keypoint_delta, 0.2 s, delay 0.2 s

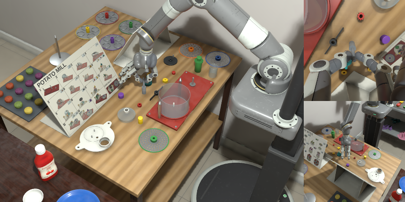R -42 1273 1377, -8 100 0, -100 -8 -3, 5, tips 0 -17 175, 30 113 166, 0 11 177, -30 113 166. Camera 1373, 0 72 69, 100 0 0

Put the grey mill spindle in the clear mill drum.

R501482500495499499504500499t500508497i500486508m500487494r500487508
